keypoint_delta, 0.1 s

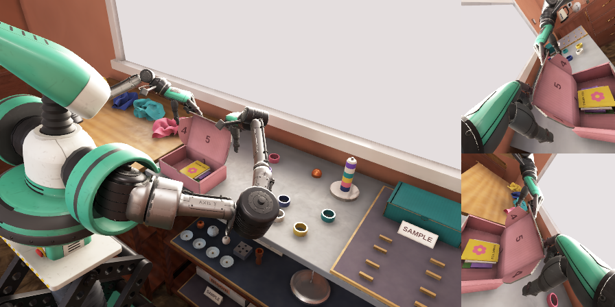R 5 626 1022, -10 96 26, -35 -28 89, 61, tips 16 -5 125, 15 99 125, 6 44 75, -10 40 66, -21 39 59. L -156 624 1159, 29 95 -6, -93 30 20, 61, tips 15 5 125, 15 -98 125, 6 -44 75, -10 -40 67, -21 -39 59. Base. Camera 1590, 0 56 83, 100 0 0

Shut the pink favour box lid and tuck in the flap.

R492499487495499508494499498i500499500m500500500r500500500l500500500 L489499490507498498497499495t500500500i500500501m500500500r500499500l500500500 B500500500
